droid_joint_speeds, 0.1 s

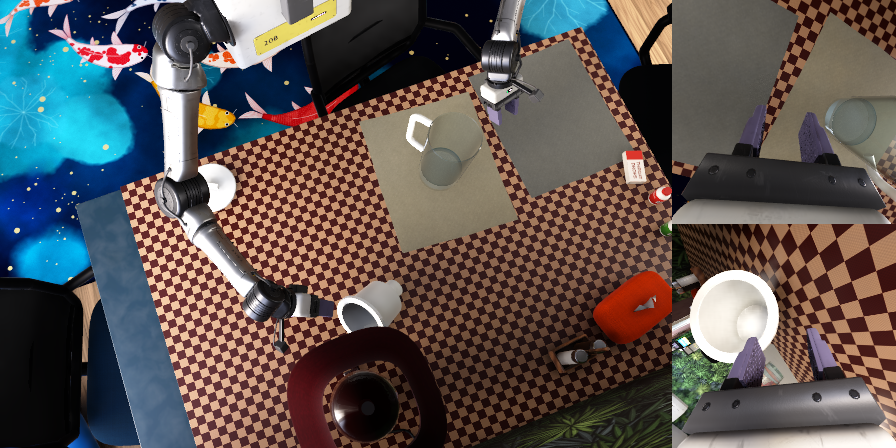R joints 30 30 -22 75 -109 65 42, 621 -260 855, 38 61 -70, -45 -54 -71, 53. L joints 33 78 -60 122 42 -55 -120, 435 400 913, 49 0 -87, 7 -100 4, 42. Torso joints 385. Base. Camera 803 -315 2297, -23 13 -96, 51 86 0

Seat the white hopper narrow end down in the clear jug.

[0.30, -0.30, -0.10, -0.69, 0.03, -0.07, -0.27, 0.43, -0.02, 0.01, -0.01, 0.02, -0.02, 0.00, 0.02, 0.55, 0.000, 0.000, 0.000, 0.00]
